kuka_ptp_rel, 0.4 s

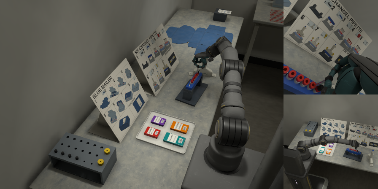R joints 76 60 0 44 37 57 -70, 305 -563 166, 3 -1 -100, 93 -36 3, 2, tips 15 28 90, 15 48 91, 6 38 53. Torso joints 573. Base. Camera 104 736 991, 30 -72 -63, -92 -40 2

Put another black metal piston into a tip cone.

PTP_REL {A1 0.39, A2 -0.17, A3 0.71, A4 1.91, A5 0.67, A6 -1.43, A7 -1.36}
GRIP(0.5)
